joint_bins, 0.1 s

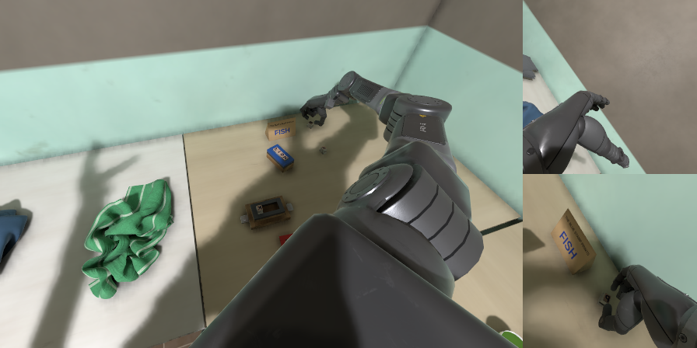R joints 26 75 -36 44 119 -48 -56, 392 -712 824, 0 0 -100, 100 4 0, 16, tips 17 25 106, 17 68 107, 7 44 74, -10 40 66, -22 39 59. L joints 14 47 30 135 77 -52 89, 398 267 1281, 40 -91 8, -91 -40 -11, 96, tips 15 12 123, 21 -106 124, 4 -106 125, -13 -107 122, -28 -104 102. Torso joints 309. Base. Head -46 52. Camera 57 -56 1392, 41 -45 -80, -72 -70 2

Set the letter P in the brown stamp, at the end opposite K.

129 125 128 125 128 128 126 37 128 129 128 128 127 128 128 128 127 128 128 127 128 128 128 128 128 128 128 128 128 128 255 128 128 128 128 128 128 128 128 128 128 128 128 128 128 128 128 128 128 128 128 128
